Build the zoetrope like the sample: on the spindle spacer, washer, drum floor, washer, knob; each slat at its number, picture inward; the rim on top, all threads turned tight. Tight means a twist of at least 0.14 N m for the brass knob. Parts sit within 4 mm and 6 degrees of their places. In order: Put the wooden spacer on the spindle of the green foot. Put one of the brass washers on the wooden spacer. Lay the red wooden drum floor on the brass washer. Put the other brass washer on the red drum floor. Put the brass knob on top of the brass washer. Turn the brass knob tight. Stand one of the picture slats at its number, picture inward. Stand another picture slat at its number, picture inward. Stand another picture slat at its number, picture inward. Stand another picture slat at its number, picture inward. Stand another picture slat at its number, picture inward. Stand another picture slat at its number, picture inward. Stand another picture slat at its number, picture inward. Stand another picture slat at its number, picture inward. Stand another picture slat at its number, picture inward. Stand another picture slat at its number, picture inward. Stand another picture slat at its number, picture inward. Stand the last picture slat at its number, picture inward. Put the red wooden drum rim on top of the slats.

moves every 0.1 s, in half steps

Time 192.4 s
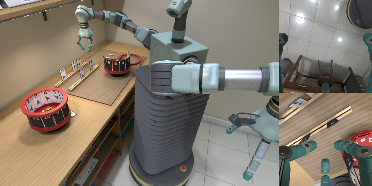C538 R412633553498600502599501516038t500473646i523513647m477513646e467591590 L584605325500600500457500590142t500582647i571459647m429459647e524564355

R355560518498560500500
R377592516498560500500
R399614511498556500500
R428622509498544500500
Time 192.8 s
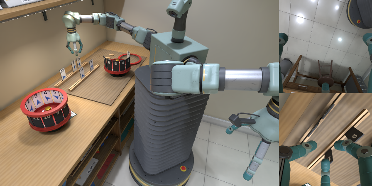C538 R387645556500600500598500481038t500473646i523513647m477513646e455591577 L584605325500600500457500590142t500582647i571459647m429459647e524564355

R454612506498532502500
R476588504
R492562503
R498534500500504502500
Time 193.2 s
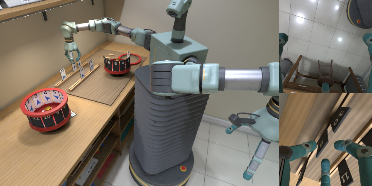C538 R381660557500600500595500467038t500473646i523513647m477513646e450598573 L584605325500600500457500590142t500582647i571459647m429459647e524564355

R502516500
hold
hold
hold
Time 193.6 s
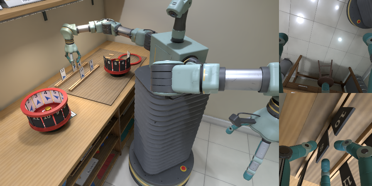C538 R381663557500600500594500467038t500473646i523513647m477513646e450599573 L584605325500600500457500590142t500582647i571459647m429459647e524564355

hold
R500496502t500504500i496498500m503498500
R498498502500498500500
R498498500t500504500i496498500m503498500
Rt500504500i496497500m503498500
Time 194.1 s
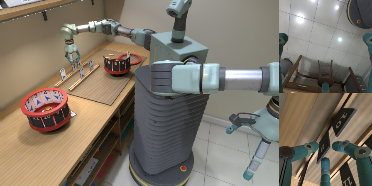C538 R381663557500600500594500467030t500477646i519511647m480512646e450599572 L584605325500600500457500590142t500582647i571459647m429459647e524564355

R500496500500500500500t500504500i496497500m503498500
R502496500t500504500i496497500m503498500
Rt500504500i495498500m504498500
Rt500504500i495498500
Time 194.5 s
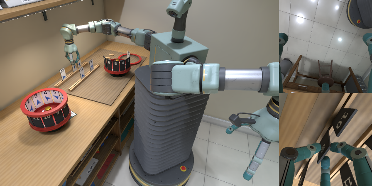C538 R380663557500600500594500467019t500483646i514508647m484509646e450599572 L584605325500600500457500590142t500582647i571459647m429459647e524564355

Rt500504501i495498500m504498501
Rt500504501i495497500
R502496500t500505500i495497500m504498500
R502492500t500506500i495497500m505497500
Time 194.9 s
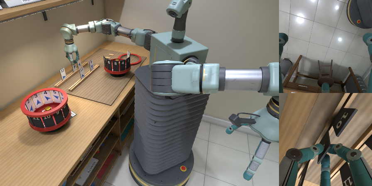C538 R380663557500600500594500467009t500488647i509506647m487507647e450599572 L584605325500600500457500590142t500582647i571459647m429459647e524564355

R502482500t500506500i495497500m505497500
R504466500t500500499i500499499m505497499
R514440501502498500500m506496499
R528412501502494498500m506496499
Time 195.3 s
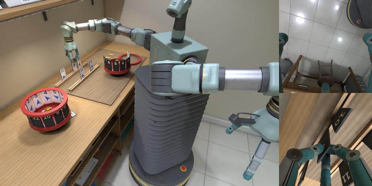C538 R381657557500600500595500468005t500487647i508505647m493505647e450598572 L584605325500600500457500590142t500582647i571459647m429459647e524564355

R551384503506488495500t500505498i496497498m503498498
R577368503505482493500t500512495i488493493m508495493
R609378506507478491500t500517491i481489487m515490488
R637400507509476489500t500517490i481487486m518488486
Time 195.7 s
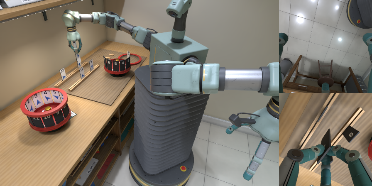C538 R393639557503600503597498477001t500490646i505505645m494505646e456589579 L584605325500600500457500590142t500582647i571459647m429459647e524564355

R660434509509476489500t500516491
R672462510509476489500i482488487
R671486508507476489500
R659500507507478489500
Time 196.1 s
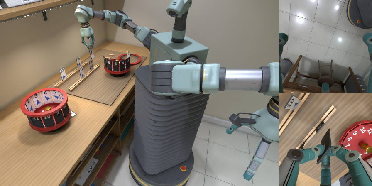C538 R415632559506599508599495488000t500490646i505505645m494504646e469591592 L584605325500600500457500590142t500582647i571459647m429459647e524564355

R629522506505484489500
R597540503503488492500
R560550502
R532546501
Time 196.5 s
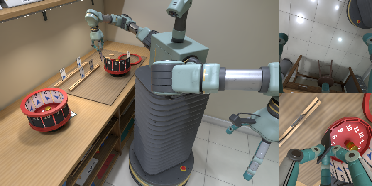C538 R433638559509599511599491496000t500490646i505505645m494504646e477599598 L584605325500600500457500590142t500582647i571459647m429459647e524564355

R514530501
hold
hold
hold
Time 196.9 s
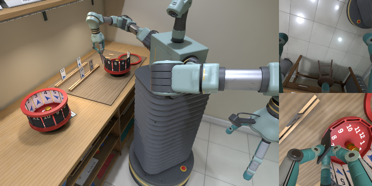C538 R434641559510599511599490496000t500490646i505505645m494504646e478600599 L584605325500600500457500590142t500582647i571459647m429459647e524564355

hold
R510498499501496508500
R518500496501492514500
R524502496501492514500
R526504498
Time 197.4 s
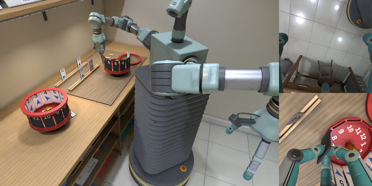C538 R436642559505599512600495499000t500490646i505505645m494504646e481602600 L584605325500600500457500590142t500582647i571459647m429459647e524564355

R522504500
R518506500
R514506501
R510508499
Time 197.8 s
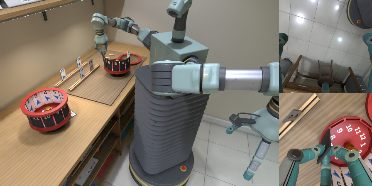C538 R438643559503599512600497500000t500490646i505505645m494504646e483604601 L584605325500600500457500590142t500582647i571459647m429459647e524564355

R508504497498496500500
R508502495498490502500
R508502497494486503500
R508502497490484505500
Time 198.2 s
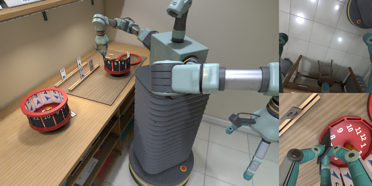C538 R439644558502599511600498504000t500490646i505505645m494504646e483605602 L584605325500600500457500590142t500582647i571459647m429459647e524564355

R510506497484480505500
R512510495482474506500
R515512485484462505500
R516512474488452503500
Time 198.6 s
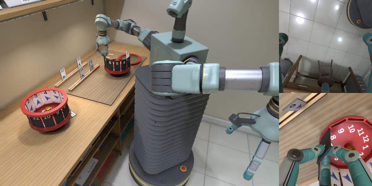C538 R440646557498600503599501517000t500490646i505505645m494504646e488610603 L584605325500600500457500590142t500582647i571459647m429459647e524564355

R517510466492446503500
R517510464496448500500
R515506468498454500500
R514502475500464498500
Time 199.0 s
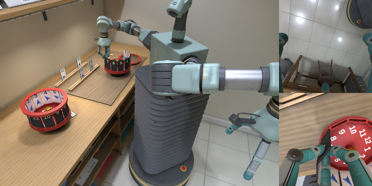C538 R442648552497600499590503543000t500490646i505505645m494504646e488610603 L584605325500600500457500590142t500582647i571459647m429459647e524564355

R510500483500476498500
hold
hold
hold
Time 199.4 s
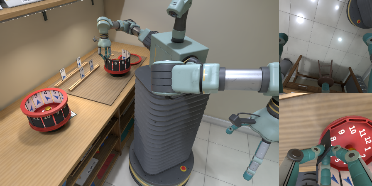C538 R443648550498600499585502552000t500490646i505505645m494504646e487609603 L584605325500600500457500590142t500582647i571459647m429459647e524564355

hold
Rt500510495i489492493m511493493
R502498502t500502499i498499499m502499499
Rt500499500i501501500m499501500
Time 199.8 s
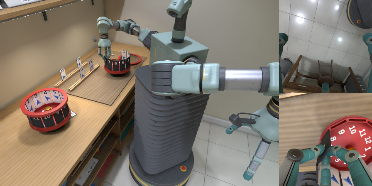C538 R444648549498600499585502553001t500490646i505505646m494505646e487609603 L584605325500600500457500590142t500582647i571459647m429459647e524564355

R502494502t500498500i502501500m498501500
R502484500t500497499i503501499m497501499
R502472500t500494500i506503500m494503500
R502448500t500486500i514507501m487507501
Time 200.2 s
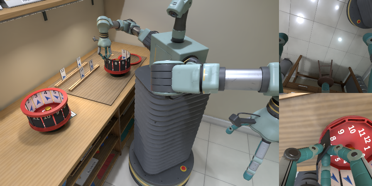C538 R444647550498600499585502552010t500485646i509507645m490507646e486608603 L584605325500600500457500590142t500582647i571459647m429459647e524564355

R498428502500502500500i514507501m487507501
R485422507500510500500i511505500m490505500
R467430515500522500500i506502500
R440454526500540500500
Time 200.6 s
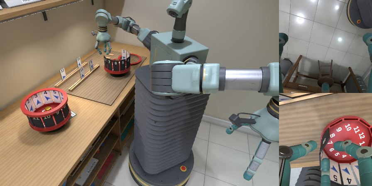C538 R442637550498600499586502550036t500473647i522513646m478513646e483604602 L584605325500600500457500590142t500582647i571459647m429459647e524564355

R417484536500558498500
R401526541500576498500
R396566544500588498500
R402598543500592500500
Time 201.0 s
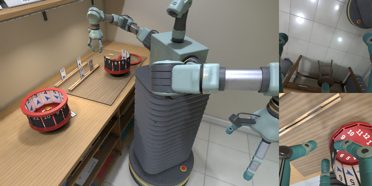C538 R427637556499600499599501515038t500473647i523514646m476514646e479600599 L584605325500600500457500590142t500582647i571459647m429459647e524564355

R413614538500590500500
R435614530500572500500
R456604520500552500500
R477582510500530502500
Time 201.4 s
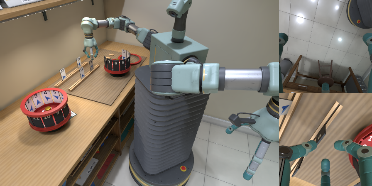C538 R415655561501600500596499473038t500473647i523514646m476514646e476601597 L584605325500600500457500590142t500582647i571459647m429459647e524564355

R490558505
R498532502500506502500
hold
hold
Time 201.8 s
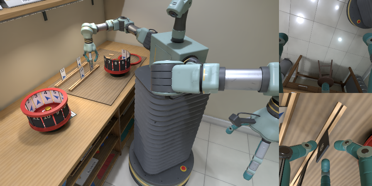C538 R413662562500600500594500467038t500473647i523514646m476514646e475601597 L584605325500600500457500590142t500582647i571459647m429459647e524564355

hold
hold
R500498500t500504500i497498500m503498500
R498498500t500505500i496498500
Rt500505500i496498500m503498500
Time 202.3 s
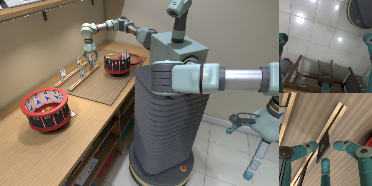C538 R413663562500600500594500467033t500476647i521512646m478513646e475601597 L584605325500600500457500590142t500582647i571459647m429459647e524564355

Rt500505500i496498500m504498500
Rt500505500i496498500
Rt500505500i496498500m504498500
Rt500505500i496498500m504498500
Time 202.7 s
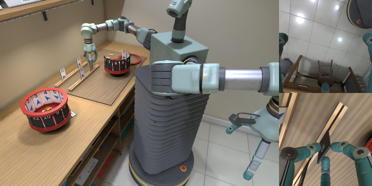C538 R413663562500600500594500467023t500482647i517510646m482511646e475601597 L584605325500600500457500590142t500582647i571459647m429459647e524564355

Rt500505500i496497500m504498500
Rt500505500i496497500m504498500
Rt500505500i496497500m504498500
R502496500t500505500i496498500m504498500
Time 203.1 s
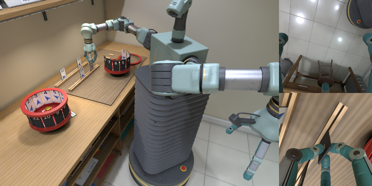C538 R413663562500600500594500467012t500488647i512507647m487508646e475601597 L584605325500600500457500590142t500582647i571459647m429459647e524564355

R502492500t500505500i496498500m504497500
R502482500t500499500i500500499m504497500
R502470500t500499499i501500499m504497500
R502444500t500505498i496497498m503497498
